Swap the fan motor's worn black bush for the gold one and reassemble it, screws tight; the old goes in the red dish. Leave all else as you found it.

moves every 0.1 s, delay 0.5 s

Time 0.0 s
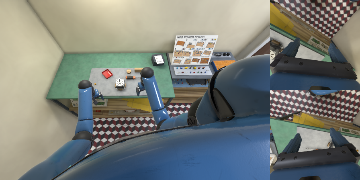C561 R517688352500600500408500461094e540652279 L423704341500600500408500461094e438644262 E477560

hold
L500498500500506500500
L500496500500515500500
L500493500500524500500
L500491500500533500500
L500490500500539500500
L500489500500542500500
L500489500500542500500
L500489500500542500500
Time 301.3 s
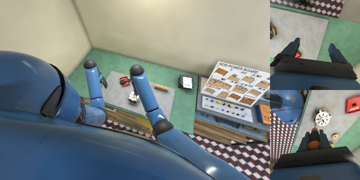C561 R502675345500600500462500592030e532634273 L430690369500600500406500533094e450649294 E525560

R500499499500443500500
R500500499500443500500
R500500500500443500500
R501500500499443500500
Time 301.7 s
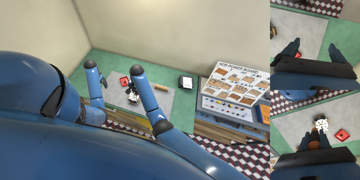C561 R502675345500600500405500530030e532634273 L430690369500600500406500533094e450649294 E525560

R501499500499443500500
R500499500500443500500
R500499500500443500500
R500500500500444500500
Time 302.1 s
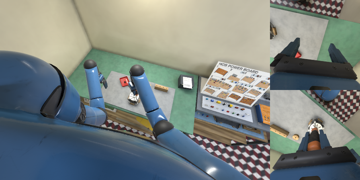C561 R502675345500600500416500446030e532634273 L430690369500600500406500533094e450649294 E525560

R500500500500443500500
R500499500500443500500
R500499500500444500500
R500499500500443500500
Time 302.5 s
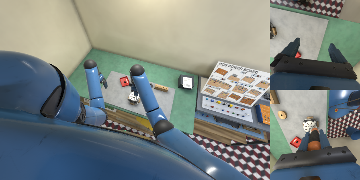C561 R502675345500600500487500401030e532634273 L430690369500600500406500533094e450649294 E525560

R500501500500447500500
R500505500500467500500
R500508500500488500500
R500505500
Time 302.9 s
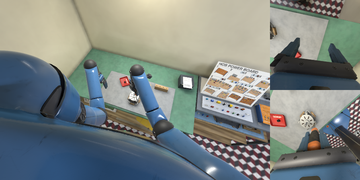C561 R502675345500600500567500426030e532634273 L430690369500600500406500533094e450649294 E525560

hold
hold
hold
R500503500500525500500
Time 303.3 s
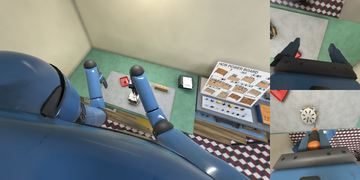C561 R502676345500600500598500479030e532634273 L430690369500600500406500533094e450649294 E525560

R501503499500549500500
R501503499500557501500
R500503499500558501500
R500503499500558500500
R499503499500557500500
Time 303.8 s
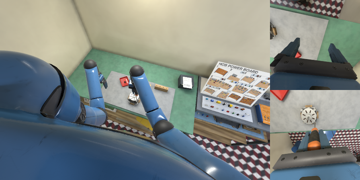C561 R502676346500600500598500480030e532634274 L430690369500600500406500533094e450649294 E525560

R499503500500558500500
R500503500500558500500
R500503500501558501500
R500503499501558501500
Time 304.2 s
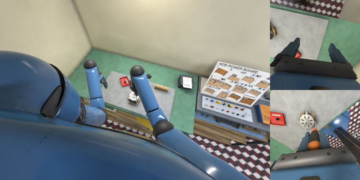C561 R502676345500600500554500416030e532634273 L430690369500600500406500533094e449649294 E525560

R499503500501558500500
R499503500500559500500
R500503500500559501500
R500503500501559501500
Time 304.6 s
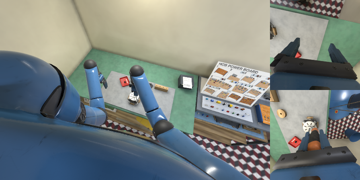C561 R502676345501600500471500404030e532634274 L430690369500600500406500533094e450649294 E525560

R499503500501559500500
R499503501501559500500
R500503501501559500500
R500503501501557500500
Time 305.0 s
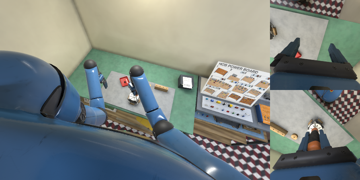C560 R502676345501600500408500461030e532634274 L430690369500600500406500533094e449649294 E525560

R500503501501544500500
R500500500500487500500
hold
hold
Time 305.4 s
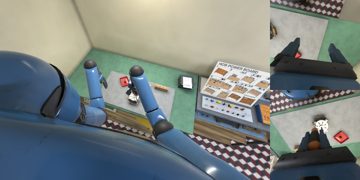C561 R502676345500600500410500544030e532634273 L430690369500600500406500533094e450649294 E525560

R500500500
hold
R500499500
R500496500
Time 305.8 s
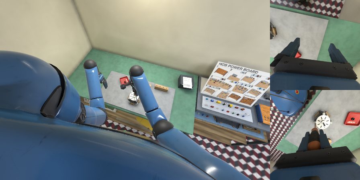C561 R502676345501600500433501574030e532634273 L430690369500600500406500533094e450649294 E525560

R501493500
R500489500
R500490500500493501500
R501495501500471501500
R503498505500453500500
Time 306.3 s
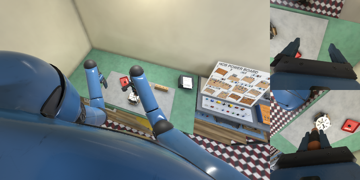C561 R502676345501600500428501569030e532634273 L430690369500600500406500533094e450649294 E525560

R504499509500446500500
R505500512500445500500
R506500514500445500500
R507499516500444500500
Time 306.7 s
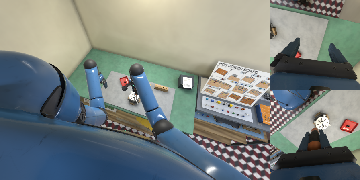C561 R502673345500600500424500565030e532634274 L430690369500600500406500533094e450649294 E525560

R506499516500444500500
R506499516500444500500
R506499514500445500500
R505499512500444500500
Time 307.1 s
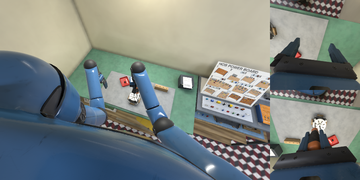C561 R504673349500600500400500493030e532632276 L430690369500600500406500533094e450649294 E525560

R503499509500444500500
R502500506500444500500
R501502503501445500500
R500505501501452500500
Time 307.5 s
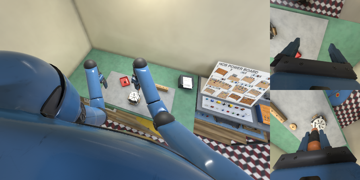C561 R506673356500600500440500420030e533627282 L430690369500600500406500533094e450649294 E525560

R500509499500473500500
R500509499
R500505500500499500500
hold
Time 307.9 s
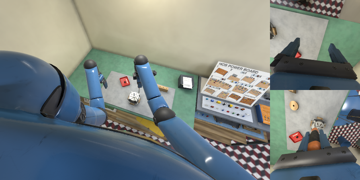C561 R508673360500600499521499402030e533624285 L430690369500600500406500533094e450649294 E525560

hold
R500504500500524500500
R500504499500548500500
R501504499501556500500
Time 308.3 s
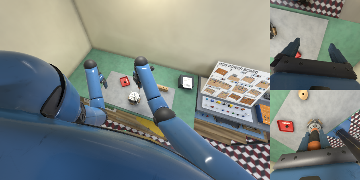C561 R508675361500600500561500421030e533624285 L430690369500600500406500533094e450649294 E525560

R500503499501557500500
R500503499500558500500
R500503499500558500500
R500503499500558500500
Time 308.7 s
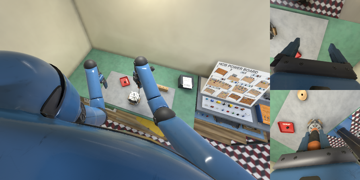C561 R508675361500600500550500413030e533624286 L430690369500600500406500533094e450649294 E525560

R500503499500557500500
R500503499501557500500
R499503500501557500500
R499503500500558500500
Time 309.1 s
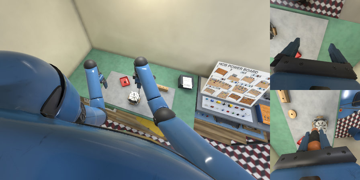C560 R508676360500600500467500406030e533625285 L430690369500600500406500533094e450649294 E525560

R500503500500558501500
R500503500501557501500
R499503500500557500500
R499503501500557500500
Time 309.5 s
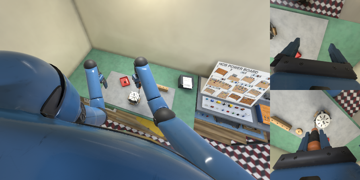C561 R508676360500600500407500464030e533625285 L430690369500600500406500533094e450649294 E525560

R500503501501557500500
R500503500501558500500
R500503501501558500500
R500503501500558500500
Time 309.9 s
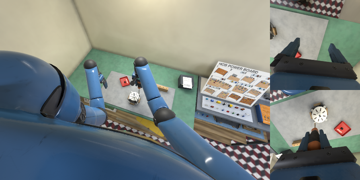C561 R508676360500600500412500548030e533625285 L430690369500600500406500533094e450649294 E525560

R501503501501557500500
R501503500501557500500
R501503500501553500500
R500499500500534500500
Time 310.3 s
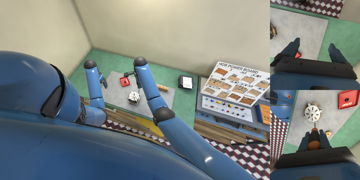C561 R507676360500600500480500598030e532624285 L431690369500600500406500533094e450649294 E525560

R500495500500508500500
R500494500500478500500
R500496499500457500500
R500499499500462500500
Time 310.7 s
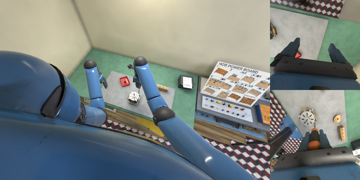C561 R507676361500600500561500579030e532624286 L430690369500600500406500533094e450649294 E525560

R500499499500474500500
R500499500500480500500
R500500500500481500500
R500500500499481500500
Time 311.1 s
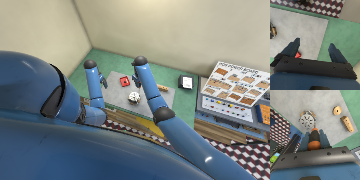C561 R508674360500600500571500570030e532624285 L430690369500600500406500533094e450649293 E525560

R500499499499479500500
R500499499500466501500
R500500499500451501500
R500499499500445500500
